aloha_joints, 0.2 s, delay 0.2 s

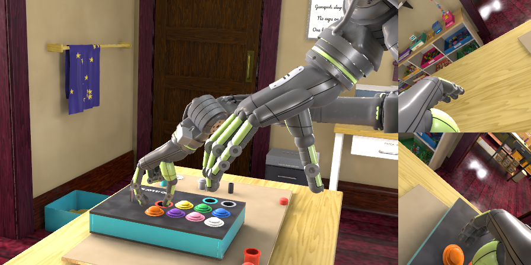R joints 84 31 -83 85 51 -76 67, 618 -142 93, 0 1 -100, 98 -18 0, 34, tips 14 22 125, 24 70 125, 6 72 126, -10 42 58, -22 41 52. L joints 101 65 -63 121 82 -98 52, 423 267 293, 0 0 -100, -100 0 0, 96, tips 15 12 123, 21 -106 124, 4 -106 125, -13 -107 122, -28 -104 102. Torso joints 367. Base. Camera 469 773 461, 6 -97 -23, -100 -8 5
[1.767, 1.138, -1.105, 2.104, 1.440, -1.709, 0.915, 1.00, 0.015, 0.012, 0.123, 0.021, -0.106, 0.124, 0.004, -0.106, 0.125, -0.013, -0.107, 0.122, -0.028, -0.104, 0.102, 1.463, 0.539, -1.457, 1.480, 0.893, -1.335, 1.170, 0.35, 0.014, 0.022, 0.125, 0.024, 0.070, 0.125, 0.006, 0.072, 0.126, -0.010, 0.042, 0.058, -0.022, 0.041, 0.052, 0.367, 0.000, 0.000, 0.000]

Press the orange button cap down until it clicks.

[1.767, 1.138, -1.105, 2.104, 1.440, -1.709, 0.915, 1.00, 0.015, 0.012, 0.123, 0.021, -0.106, 0.124, 0.004, -0.106, 0.125, -0.013, -0.107, 0.122, -0.028, -0.104, 0.102, 1.461, 0.542, -1.458, 1.486, 0.890, -1.335, 1.173, 0.21, 0.015, 0.030, 0.125, 0.024, 0.065, 0.126, 0.006, 0.064, 0.126, -0.010, 0.041, 0.066, -0.021, 0.039, 0.059, 0.367, 0.000, 0.000, 0.000]
